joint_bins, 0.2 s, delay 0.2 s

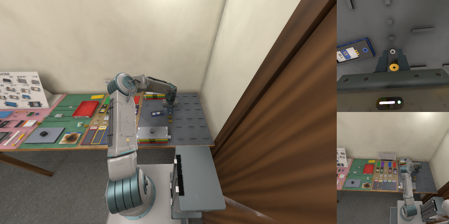R joints 77 58 -47 88 49 56 -49, -105 -554 27, 0 0 -100, -100 0 0, 20. Torso joints 545. Base. Head -91 47. Camera -78 70 704, -1 -68 -74, -100 2 0

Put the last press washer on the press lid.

128 128 128 128 128 127 128 47 128 128 128 128 128 128
